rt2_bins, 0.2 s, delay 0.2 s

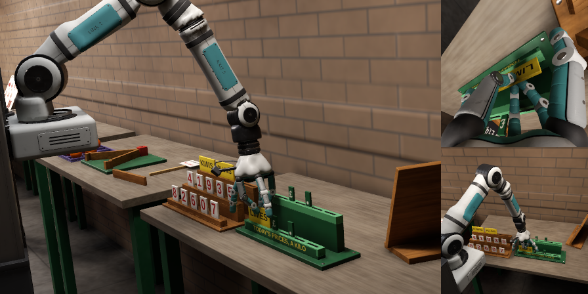R 560 -141 81, 4 -15 -99, 98 20 1, 3, tips 0 -8 146, 89 -29 145, 6 8 146, -6 8 146, -89 -29 145. Base. Camera -36 -1619 585, 32 93 -20, 94 -34 -9

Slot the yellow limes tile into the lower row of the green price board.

0 128 128 128 128 128 128 255 128 112 139 128 128 128 137 140 138 119 140 138 128 128 128 128 128 128
